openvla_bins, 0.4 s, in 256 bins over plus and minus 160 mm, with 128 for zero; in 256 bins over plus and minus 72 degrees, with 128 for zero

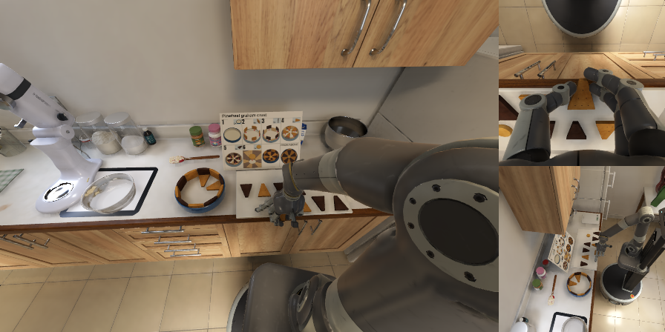R 143 212 702, 0 66 75, -100 0 1, 21, tips 0 -22 175, 30 12 175, 0 23 178, -30 107 171. Base. Head 11 47. Camera 695, 0 -68 -73

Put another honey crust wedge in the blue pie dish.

128 111 110 128 128 128 11 128 128 128 128 128 128 128 127 128 128 128 128 128 128 128 128 128
